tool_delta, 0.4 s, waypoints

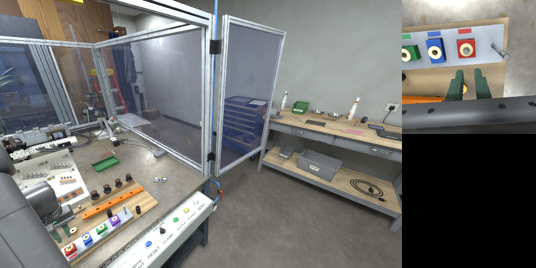R -547 626 375, 0 100 0, -67 0 -74, 18. Base. Camera 707, 0 42 91, 100 0 0

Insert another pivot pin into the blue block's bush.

R343506505500500500507 B500500500
